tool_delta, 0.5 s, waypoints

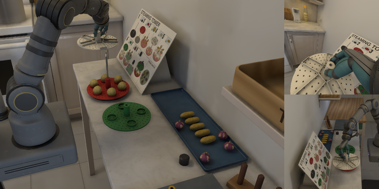R -200 427 1216, -43 87 26, 51 -1 86, 16, tips 13 24 104, 17 52 105, 3 53 106. Base. Camera 639, 0 53 85, 100 -1 0

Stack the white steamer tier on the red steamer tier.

R453423400502499501485t501515496i500491497m501494498 B500500500
